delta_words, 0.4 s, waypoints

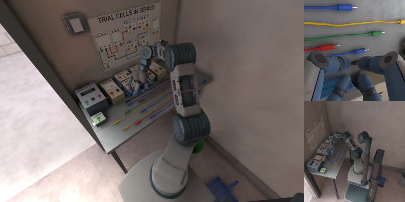R -105 607 585, -34 90 -27, -94 -31 15, 23, tips 0 -21 158, 21 0 158, 0 21 158, -21 0 158. Base. Head -34 50. Camera 696, 0 77 64, 100 0 0

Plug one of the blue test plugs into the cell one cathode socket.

R left 35 down 27 near 30 tipaway 0 close 1i500500500m500500500r500500500 B500500500
